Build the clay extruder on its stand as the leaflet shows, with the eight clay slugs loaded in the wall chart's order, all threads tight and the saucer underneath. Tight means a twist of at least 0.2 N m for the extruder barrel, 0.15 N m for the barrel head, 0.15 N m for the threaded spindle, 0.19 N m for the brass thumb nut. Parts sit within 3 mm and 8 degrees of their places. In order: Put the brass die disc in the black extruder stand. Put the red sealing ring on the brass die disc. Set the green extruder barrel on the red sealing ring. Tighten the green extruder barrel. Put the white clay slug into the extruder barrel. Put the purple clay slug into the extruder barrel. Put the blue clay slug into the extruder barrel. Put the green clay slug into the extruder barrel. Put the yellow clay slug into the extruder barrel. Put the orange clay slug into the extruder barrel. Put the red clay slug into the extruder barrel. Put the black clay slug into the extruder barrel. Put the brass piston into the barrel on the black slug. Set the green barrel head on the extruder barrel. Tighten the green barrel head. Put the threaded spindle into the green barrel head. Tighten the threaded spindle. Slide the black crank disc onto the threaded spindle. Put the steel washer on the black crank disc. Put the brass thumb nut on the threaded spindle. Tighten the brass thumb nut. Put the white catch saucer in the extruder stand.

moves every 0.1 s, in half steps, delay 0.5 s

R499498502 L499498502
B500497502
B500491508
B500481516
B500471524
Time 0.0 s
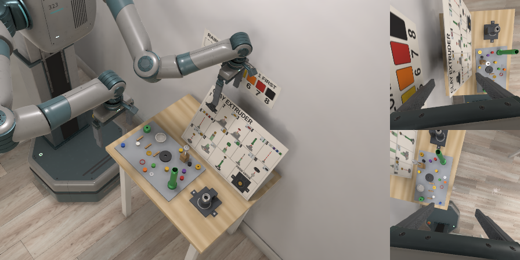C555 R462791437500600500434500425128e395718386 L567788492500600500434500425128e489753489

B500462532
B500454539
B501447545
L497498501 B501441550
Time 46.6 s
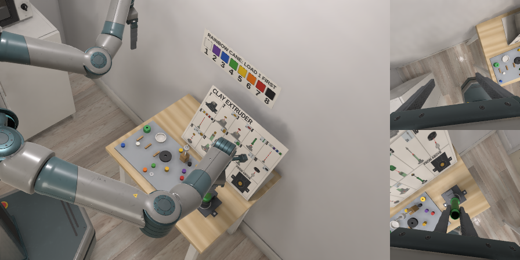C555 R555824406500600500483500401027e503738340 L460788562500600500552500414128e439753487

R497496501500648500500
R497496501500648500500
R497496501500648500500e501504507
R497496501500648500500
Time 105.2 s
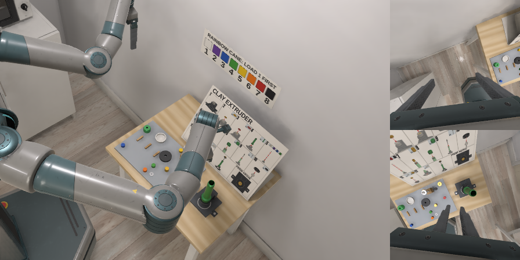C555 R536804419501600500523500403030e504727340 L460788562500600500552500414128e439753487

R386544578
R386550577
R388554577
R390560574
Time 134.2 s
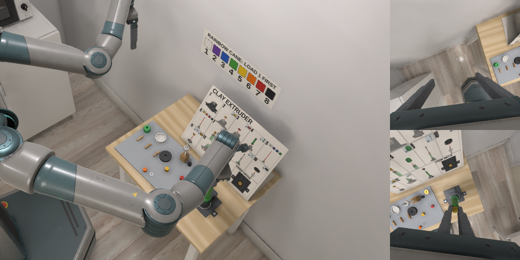C555 R555814406500600500522500403017e504732339 L460788562500600500552500414128e439753487

hold
R497496501500500500509
hold
hold
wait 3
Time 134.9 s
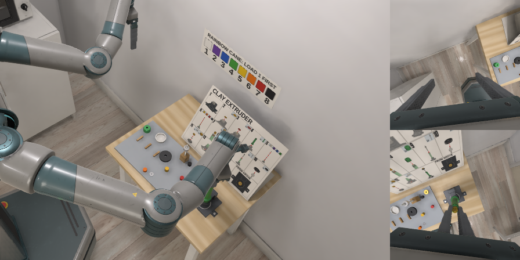C555 R555815406500600500523500403017e504732339 L460788562500600500552500414128e439753487

hold
hold
R496498500
hold
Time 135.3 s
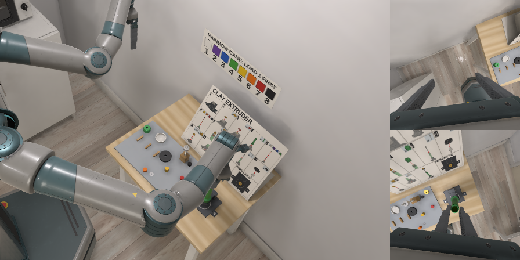C555 R555815406500600500523500403026e504732339 L460788562500600500552500414128e439753487

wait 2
R488480505500500500504
R476462512
R448456527
R420466542e500484496
R392488557
R378510563
R370528568
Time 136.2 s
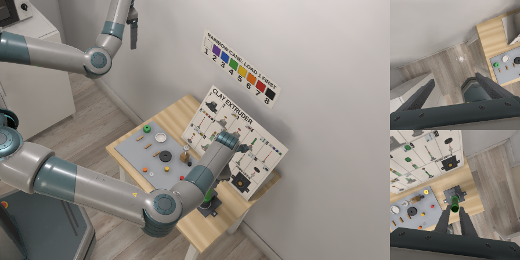C555 R555815406500600500523500403030e504732339 L460788562500600500552500414128e439753487

R369544567
R371554567
R372562565500502500500
R378570563
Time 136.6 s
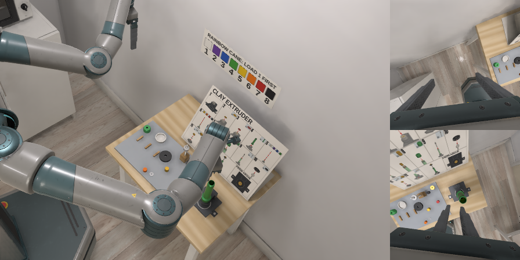C555 R542809413501600500522500403030e504730337 L460788562500600500552500414128e439753487

R381580560
R389590558
R396598554e495564563
R408602547
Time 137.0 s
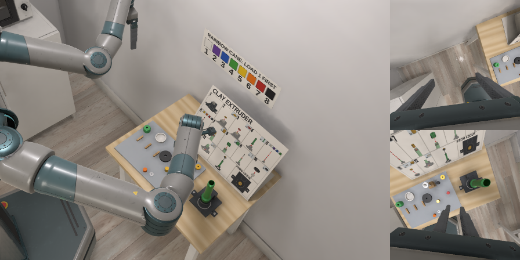C555 R522817423501600500522500403030e504735342 L460788562500600500552500414128e439753487

R424604539502500501500
R443596527
R461586518
R477566510
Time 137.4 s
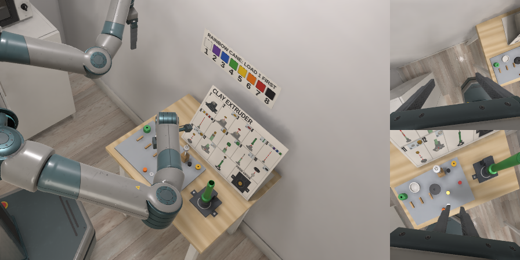C555 R504830432501600499521499402030e504744351 L460788562500600500552500414128e439753486

R488546505
R495526502
hold
hold
